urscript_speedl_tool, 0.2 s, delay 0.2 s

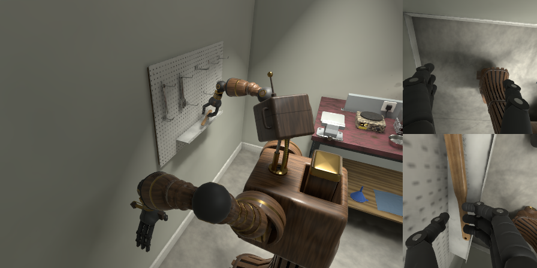R 58 729 1530, -32 94 6, 91 33 -25, 26, tips 0 -50 145, 23 -4 137, 0 -6 136, -23 -7 134. L -194 825 631, 0 100 0, 47 0 88, 126, tips 0 76 145, 23 -74 147, 0 -74 147, -23 -74 147. Camera 1750, 0 50 87, 100 0 0

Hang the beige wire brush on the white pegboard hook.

speedl(in_tool([0.003, 0.012, -0.002, 0.00, 0.00, 0.00]), a=5) # right
rq_move(203) # right
set_thumb([0.000, 0.000, 0.000]) # right
set_index([0.000, 0.000, 0.000]) # right
set_middle([0.000, 0.000, 0.000]) # right
set_ring([0.000, 0.000, 0.000]) # right
speedl(in_tool([0.000, 0.002, 0.000, 0.00, 0.00, 0.00]), a=5) # left
rq_move(0) # left
set_thumb([0.000, 0.000, 0.000]) # left
set_index([0.000, 0.000, 0.000]) # left
set_middle([0.000, 0.000, 0.000]) # left
set_ring([0.000, 0.000, 0.000]) # left
